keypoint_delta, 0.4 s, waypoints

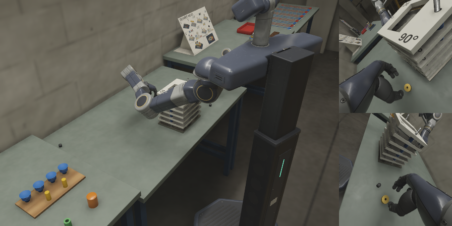R 247 906 1659, 0 100 -1, -90 0 -44, 37, tips 15 22 124, 23 74 125, 6 74 124, -10 40 66, -22 39 59. L -120 879 1485, 0 100 -1, -74 0 -67, 43, tips 15 -18 125, 23 -76 126, 6 -76 126, -10 -40 66, -21 -39 60. Base. Camera 983, -1 54 84, 100 1 0

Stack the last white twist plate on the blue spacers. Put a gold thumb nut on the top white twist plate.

R500512501506500503496500497t500496500i500502500m500502500r500500500l500500500 L498537502496501499504501504t500500500i500500500m500499500r500500501l500500501
